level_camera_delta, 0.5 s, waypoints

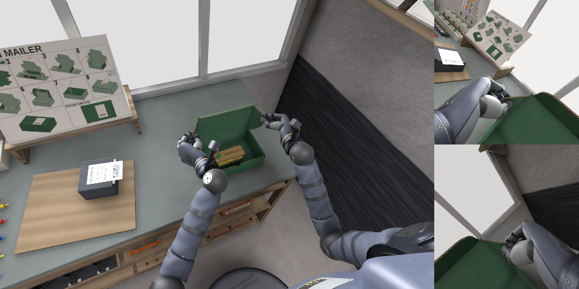R 218 632 591, -75 36 56, 59 -1 80, 0, tips 16 47 120, 17 58 124, 4 59 124, -13 61 121, -27 57 109. L -35 634 493, 17 36 92, 98 0 -18, 0, tips 16 -46 123, 24 -57 126, 4 -59 123, -12 -62 120, -27 -55 109. Base. Camera 810, 6 81 59, 100 -7 0

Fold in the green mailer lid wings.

R471504485501524503500t504525484i503478490m500493497r501496499l500500500 L534502509503477500500t504469481i496523488m500505499r500503500l500500500 B500500500
